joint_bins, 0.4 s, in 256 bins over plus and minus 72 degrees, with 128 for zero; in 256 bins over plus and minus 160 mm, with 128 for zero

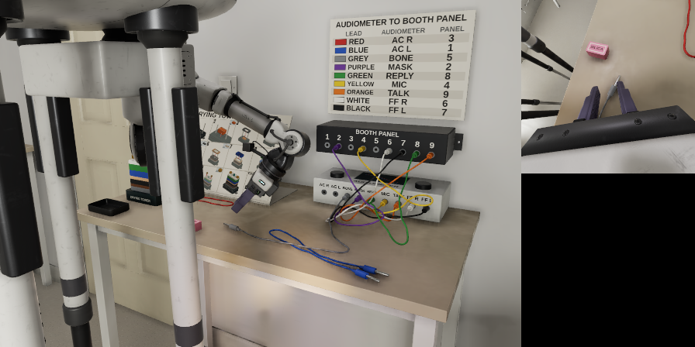R joints -41 106 108 131 -106 -105 159, 512 9 72, -28 60 -75, 91 42 0, 31. Torso joints 664. Base. Camera -361 -603 438, 82 51 -26, 52 -85 -1

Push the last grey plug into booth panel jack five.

130 129 130 137 142 127 140 73 129 128 128 128
